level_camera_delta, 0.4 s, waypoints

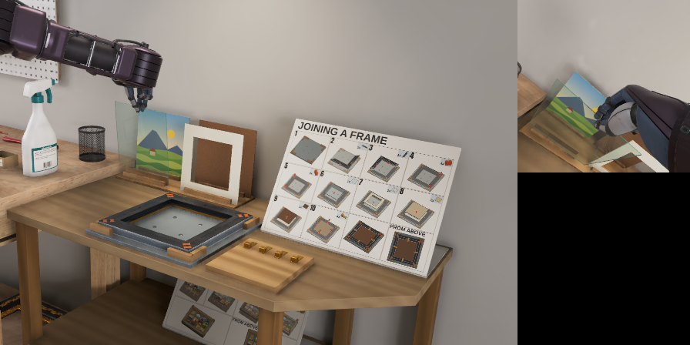R -318 358 1717, 11 98 19, 50 -22 84, 0, tips 13 34 104, 20 44 105, 6 44 105, -8 34 51, -18 33 46. Base. Camera 585, 2 29 96, 100 -6 0

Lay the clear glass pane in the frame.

R502494407512496494500t501511496i498496498m499494496r500501497l500501497 B500500500
